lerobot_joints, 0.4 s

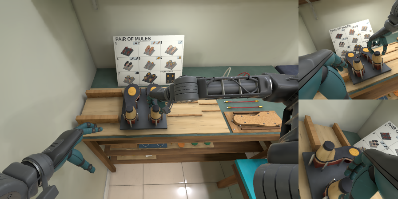R joints 112 92 -116 136 55 -65 57, 442 -343 1020, 2 -1 -100, 100 -8 2, 42, tips 15 18 124, 24 75 125, 7 75 126, -10 40 66. L joints 36 7 -28 120 50 -93 20, 437 -51 1107, -14 -39 -91, -70 69 -18, 96, tips 15 12 123, 21 -106 124, 4 -106 125, -13 -107 122. Torso joints 360. Head -46 50. Camera 213 -56 1520, 44 -46 -77, -72 -69 0
{"right_j1.pos": 112.3, "right_j2.pos": 91.5, "right_j3.pos": -116.2, "right_j4.pos": 136.3, "right_j5.pos": 54.9, "right_j6.pos": -64.7, "right_j7.pos": 57.4, "right_grip.pos": 44, "right_thumb_x.pos": 14.9, "right_thumb_y.pos": 18.0, "right_thumb_z.pos": 124.2, "right_index_x.pos": 23.7, "right_index_y.pos": 75.5, "right_index_z.pos": 125.5, "right_middle_x.pos": 6.5, "right_middle_y.pos": 75.1, "right_middle_z.pos": 125.5, "right_ring_x.pos": -10.0, "right_ring_y.pos": 40.1, "right_ring_z.pos": 65.9, "left_j1.pos": 36.1, "left_j2.pos": 7.0, "left_j3.pos": -28.1, "left_j4.pos": 120.2, "left_j5.pos": 50.0, "left_j6.pos": -93.2, "left_j7.pos": 19.6, "left_grip.pos": 100, "left_thumb_x.pos": 15.0, "left_thumb_y.pos": 12.0, "left_thumb_z.pos": 123.1, "left_index_x.pos": 21.1, "left_index_y.pos": -105.7, "left_index_z.pos": 124.2, "left_middle_x.pos": 4.0, "left_middle_y.pos": -106.2, "left_middle_z.pos": 125.3, "left_ring_x.pos": -12.5, "left_ring_y.pos": -106.9, "left_ring_z.pos": 121.5, "t1.pos": 360.4, "pan.pos": -46.4, "tilt.pos": 50.3}

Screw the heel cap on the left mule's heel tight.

{"right_j1.pos": 109.9, "right_j2.pos": 95.2, "right_j3.pos": -112.7, "right_j4.pos": 126.2, "right_j5.pos": 88.1, "right_j6.pos": -49.9, "right_j7.pos": -1.9, "right_grip.pos": 44, "right_thumb_x.pos": 14.9, "right_thumb_y.pos": 18.0, "right_thumb_z.pos": 124.2, "right_index_x.pos": 23.4, "right_index_y.pos": 75.8, "right_index_z.pos": 125.4, "right_middle_x.pos": 6.5, "right_middle_y.pos": 75.1, "right_middle_z.pos": 125.6, "right_ring_x.pos": -10.0, "right_ring_y.pos": 40.1, "right_ring_z.pos": 66.0, "left_j1.pos": 36.2, "left_j2.pos": 7.0, "left_j3.pos": -28.1, "left_j4.pos": 120.1, "left_j5.pos": 50.0, "left_j6.pos": -93.2, "left_j7.pos": 19.6, "left_grip.pos": 100, "left_thumb_x.pos": 15.0, "left_thumb_y.pos": 12.0, "left_thumb_z.pos": 123.1, "left_index_x.pos": 21.1, "left_index_y.pos": -105.7, "left_index_z.pos": 124.2, "left_middle_x.pos": 4.0, "left_middle_y.pos": -106.2, "left_middle_z.pos": 125.3, "left_ring_x.pos": -12.6, "left_ring_y.pos": -106.9, "left_ring_z.pos": 121.5, "t1.pos": 360.4, "pan.pos": -46.3, "tilt.pos": 50.3}
